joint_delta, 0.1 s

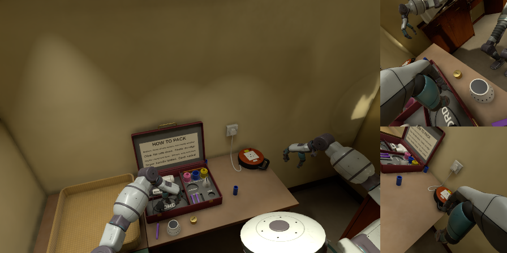R joints 122 83 -70 100 98 -68 -9, 709 -520 226, 1 0 -100, 90 44 1, 58, tips 22 19 153, 30 97 155, 5 97 155. L joints 114 57 -70 96 117 -82 -63, 716 253 123, 1 -1 -100, 17 98 0, 17, tips 22 -39 153, 30 -77 154, 6 -76 154. Torso joints 274. Base. Camera -149 355 1249, 80 -21 -57, -27 -96 -3

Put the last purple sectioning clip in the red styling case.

R500499500499499499500500t500500500i500500500 L496545505494525454437501t500500500i500500500m500500500 B500500500
